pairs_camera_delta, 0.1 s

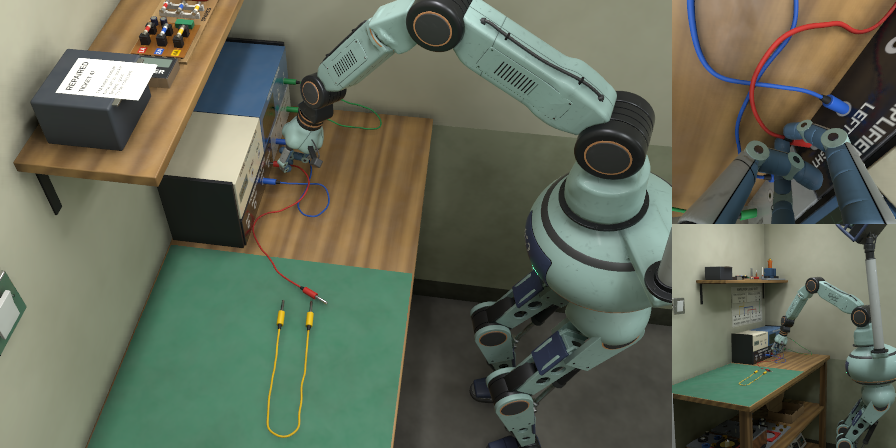R -108 -139 1687, -32 58 75, -93 -34 -14, 16, tips 0 29 103, 10 3 143, -9 3 143. Base. Camera 1211, -2 -66 -75

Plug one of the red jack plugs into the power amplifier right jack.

position x=+1 y=+0 z=+0 rotation rx=+0.0 ry=+0.2 rz=+0.0 grip=+4 thumb thumb_x=+0 thumb_y=+0 thumb_z=+0 index index_x=-21 index_y=-7 index_z=-15 middle middle_x=+21 middle_y=-7 middle_z=-15 | base forward=+0 left=+0 turn_left=+0.0
